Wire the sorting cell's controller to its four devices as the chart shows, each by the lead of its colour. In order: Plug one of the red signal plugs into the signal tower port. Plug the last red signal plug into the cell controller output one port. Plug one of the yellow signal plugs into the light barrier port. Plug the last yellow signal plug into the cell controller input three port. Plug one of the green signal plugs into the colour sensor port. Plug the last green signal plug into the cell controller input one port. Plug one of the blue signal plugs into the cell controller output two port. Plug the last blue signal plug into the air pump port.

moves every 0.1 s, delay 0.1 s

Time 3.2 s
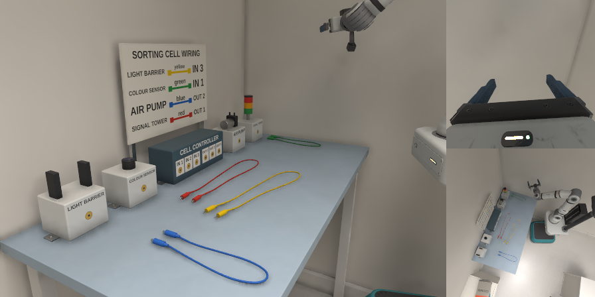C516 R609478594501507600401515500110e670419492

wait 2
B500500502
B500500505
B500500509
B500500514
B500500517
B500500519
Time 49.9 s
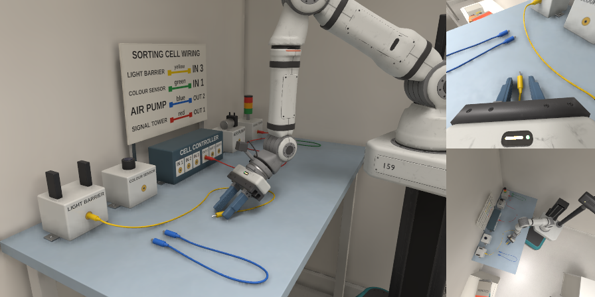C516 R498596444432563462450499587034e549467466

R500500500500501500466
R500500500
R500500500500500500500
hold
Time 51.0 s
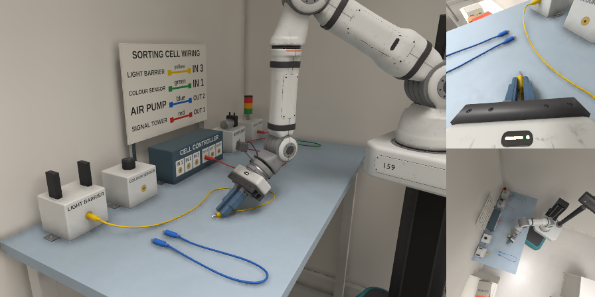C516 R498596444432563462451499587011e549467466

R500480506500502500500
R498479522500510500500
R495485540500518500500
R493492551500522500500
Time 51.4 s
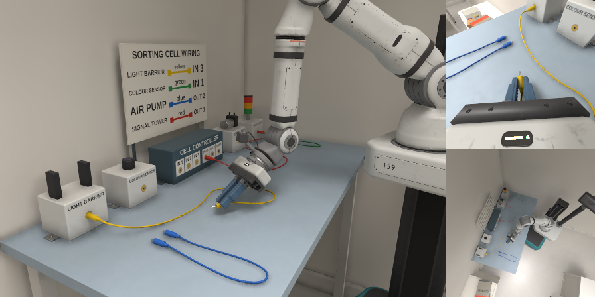C516 R498590448430563466456499590011e552461467

R493496554500523500500
R493498555500524500500
R493498556500525500500
R493498556501525500500
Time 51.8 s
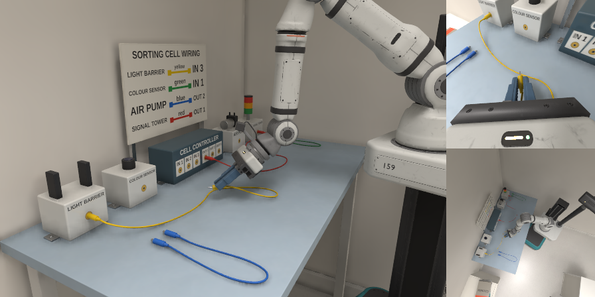C516 R495588470423563490488500599011e554459474

R493499556501525500500
R493499555500524500500
R493499555500524500500
R492500552501523500500
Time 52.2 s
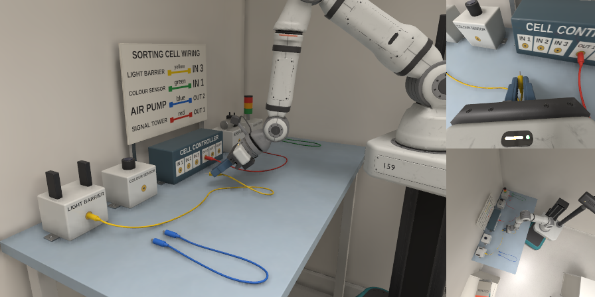C516 R492587494424563518523500597011e555459480

R490502547501520500500
R488505535500513500500
R488507521500507500500
R492505509
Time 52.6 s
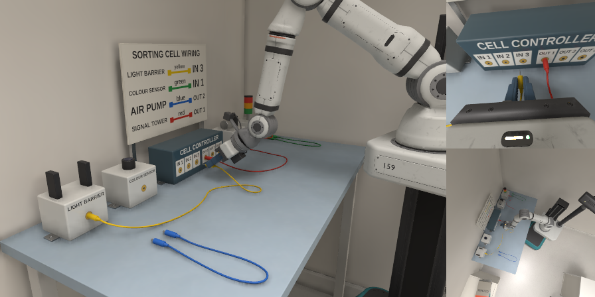C516 R488588513432563537548500588011e554462485

R497502503
hold
hold
R497497501
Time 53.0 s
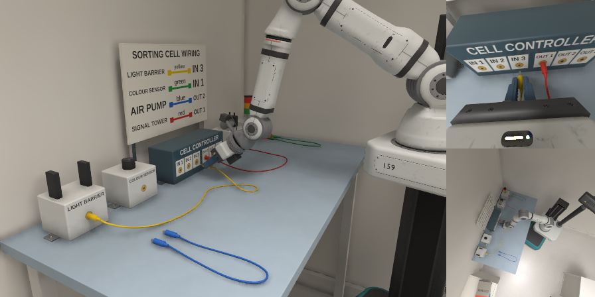C516 R486589516433563539551500586011e553464486

R494495503
R494495504
R494497504
R493499504
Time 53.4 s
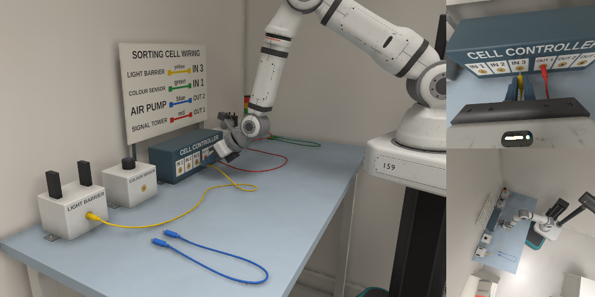C516 R484588517433563539551500586011e553463486

R493500504
R492500504
R490500506
R489500507
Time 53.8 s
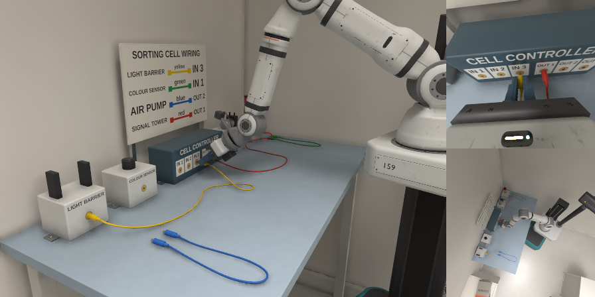C516 R482588518433563539551500586011e553464487

R488500507
R489501507
hold
hold
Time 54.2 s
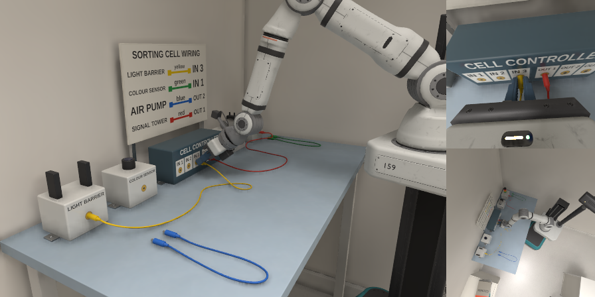C516 R480588519434564539550500586011e553464488

R496500502
R501500500
R502500499
hold
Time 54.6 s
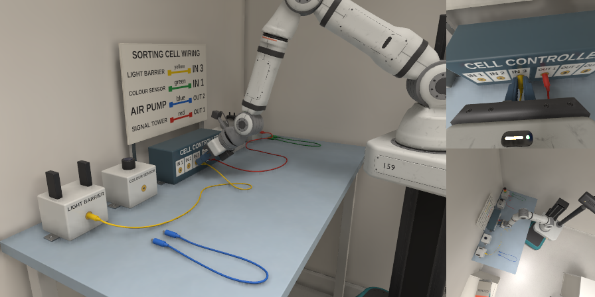C516 R480588519433563539550500586011e553464488

hold
R502500499500500500513
hold
hold
hold
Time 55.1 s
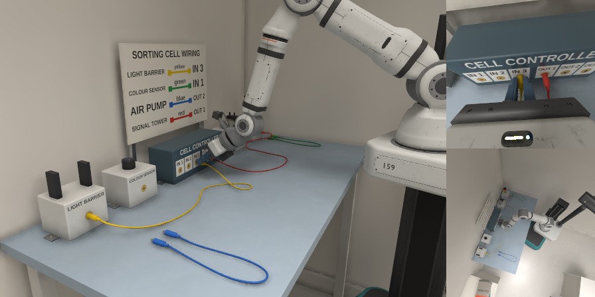C516 R480588519432562539550500586014e553465488

hold
hold
R502494499
R505485498
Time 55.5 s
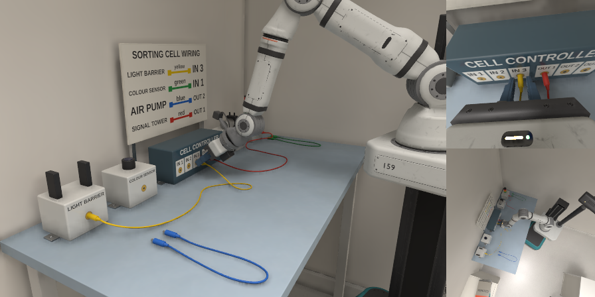C516 R481588519433562539551500586024e553465487

R513480504500500500510
R521483518
R527490533
R530497542
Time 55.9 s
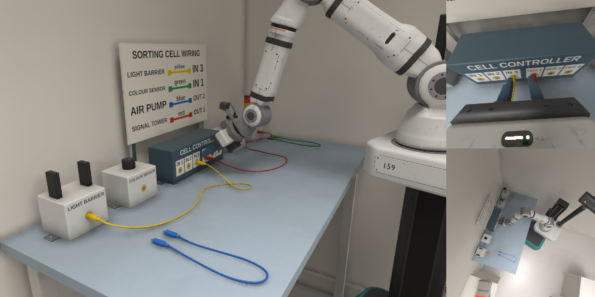C516 R487581524433562539550500586034e558458489

R531499544
R531500545
R531501545
R531501545
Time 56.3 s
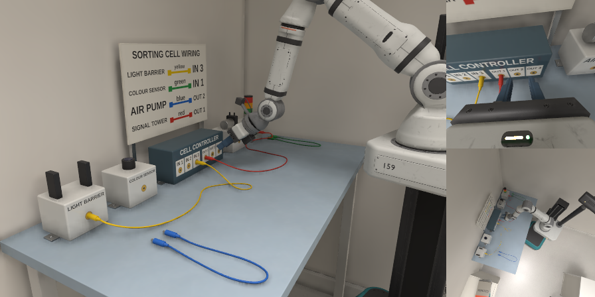C516 R501580543432562539550500586034e565456503

R531500545
R531500546501500501500
R531500546
R531501545
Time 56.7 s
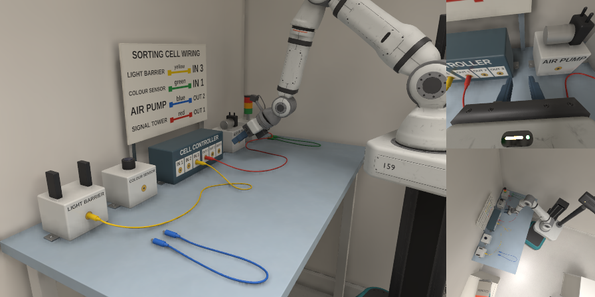C516 R514581562432562539550500587034e574456517

R531500545
R531500545
R531500545
R531501545
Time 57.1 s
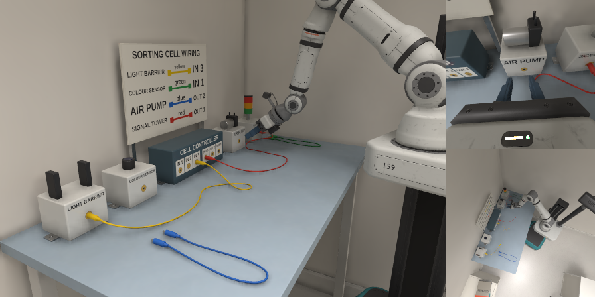C516 R528581581432562539550500587034e585457530

R531501545
R531501545
R532501545
R532502545501500501500
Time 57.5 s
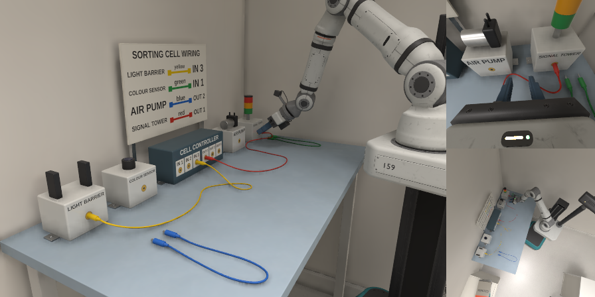C516 R541581601432562539550500587034e597461540

R532504544
R531505543500500500500
R528504537
R521503529
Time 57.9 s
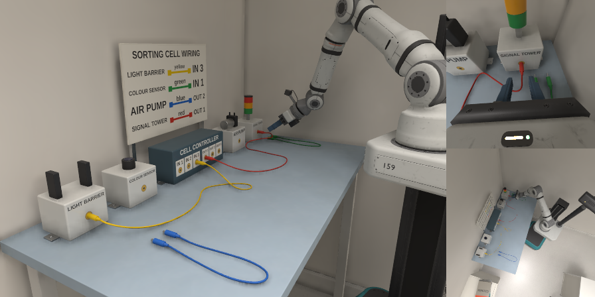C516 R555583619431561539550500587034e607467549

R513501518
hold
hold
hold
